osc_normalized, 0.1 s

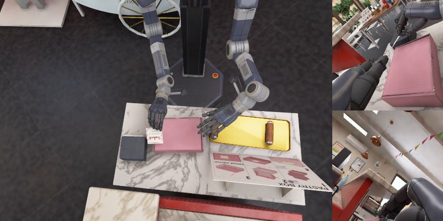R 594 -121 143, 89 -5 -45, 45 -4 89, 0, tips 15 42 124, 21 53 126, 5 53 124, -12 48 121, -27 50 110. L 547 137 151, 12 -16 -98, -57 80 -20, 30, tips 56 -104 74, 27 -144 97, 5 -153 102, -18 -145 98, -40 -123 85. Base. Camera 866 39 1195, -32 -12 -94, -10 99 -10

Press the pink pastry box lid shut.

[-0.022, 0.142, -0.002, 0.009, 0.039, -0.014, 1.00, 0.000, 0.000, 0.000, 0.000, 0.000, 0.000, 0.000, 0.000, 0.000, 0.000, 0.000, 0.000, 0.000, 0.000, 0.000, 0.000, 0.000, 0.000, 0.000, 0.000, 0.000, 0.39, 0.000, 0.000, 0.000, 0.000, 0.000, 0.000, 0.000, 0.000, 0.000, 0.000, 0.000, 0.000, 0.000, 0.000, 0.000, 0.000, 0.000, 0.000]
